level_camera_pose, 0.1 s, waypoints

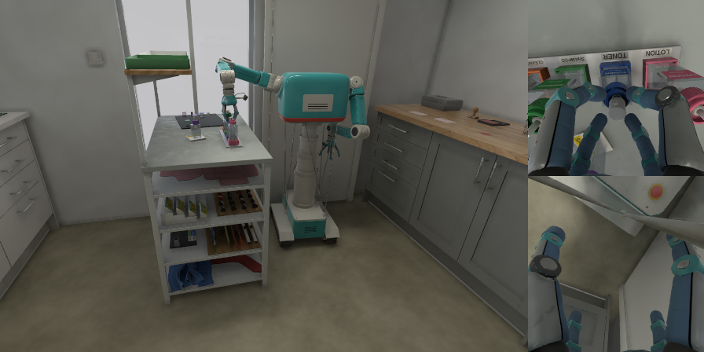R 521 776 2092, 0 100 -1, 8 1 100, 126, tips 0 -73 123, 72 0 123, 0 72 123, -72 0 123. L -173 377 1553, 4 100 0, 81 -3 -58, 34, tips 0 24 123, 23 0 122, 0 -23 123, -23 0 123. Base. Camera 1356, 1 42 91, 100 -2 0
R630694773500600499508501600126t500500500i500500500m500500500r500500500 L457594638504600500581497442034t500500500i500500500m500500500r500500500 B500500500

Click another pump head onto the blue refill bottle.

R630694773499600499507501600126 L457594638500600500581500442024t500495500i497500500m500504500r504500500
